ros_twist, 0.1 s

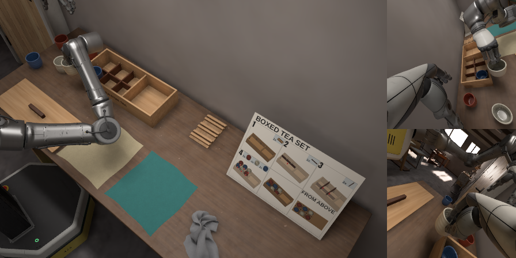R 510 10 184, -6 20 -98, -26 94 21, 1, tips 17 41 134, 25 59 135, 7 57 135, -11 46 60. L 599 221 303, 0 0 -100, -64 77 0, 104, tips 9 10 133, 25 -112 135, 6 -113 135, -11 -113 131. Base. Camera 181 -1182 1300, 36 43 -83, 75 -66 -2

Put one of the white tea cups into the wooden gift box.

right_twist: {linear: {x: 0.078, y: -0.080, z: -0.008}, angular: {x: 0.00, y: 0.00, z: 0.00}}
right_gripper: {position: 0.000}
right_thumb: {thumb_x: 0.000, thumb_y: 0.000, thumb_z: 0.000}
right_index: {index_x: 0.000, index_y: 0.000, index_z: 0.000}
right_middle: {middle_x: 0.000, middle_y: 0.000, middle_z: 0.000}
right_ring: {ring_x: 0.000, ring_y: 0.000, ring_z: 0.000}
left_twist: {linear: {x: 0.000, y: 0.000, z: 0.000}, angular: {x: 0.00, y: 0.00, z: 0.00}}
left_gripper: {position: 0.104}
left_thumb: {thumb_x: 0.000, thumb_y: 0.000, thumb_z: 0.000}
left_index: {index_x: 0.000, index_y: 0.000, index_z: 0.000}
left_middle: {middle_x: 0.000, middle_y: 0.000, middle_z: 0.000}
left_ring: {ring_x: 0.000, ring_y: 0.000, ring_z: 0.000}
cmd_vel: {linear: {x: 0.000, y: 0.000}, angular: {z: 0.00}}
